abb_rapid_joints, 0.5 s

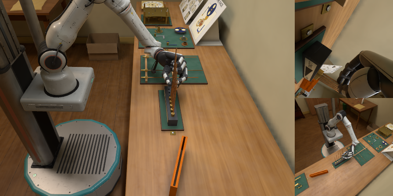R joints -22 35 112 -128 106 24, 607 -87 129, -17 -99 -1, 99 -17 2, 0, tips 20 56 176, 33 75 177, 8 76 177, -14 61 79, -31 60 73. Torso joints 430. Base. Camera 497 -870 743, 0 74 -67, 100 1 1
MoveAbsJ [-22.3,35.1,111.6,-127.9,105.7,24.4], vmax, fine, tool0;
g_MoveTo 0.0;
Set_thumb [20.5,55.8,175.7];
Set_index [33.2,75.1,177.4];
Set_middle [8.5,75.8,177.3];
Set_ring [-14.4,60.9,79.4];
Set_little [-31.4,59.8,72.5];
Set_torso [430.0];
Set_base [0.0,0.0,0.0];

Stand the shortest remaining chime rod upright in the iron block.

MoveAbsJ [-22.2,35.4,111.6,-127.9,105.7,24.8], vmax, fine, tool0;
Set_thumb [19.8,54.6,175.7];
Set_index [33.0,76.1,177.5];
Set_middle [8.5,76.8,177.3];
Set_ring [-14.9,60.7,79.4];
Set_little [-30.8,59.7,72.6];
Set_base [0.1,-0.1,0.0];
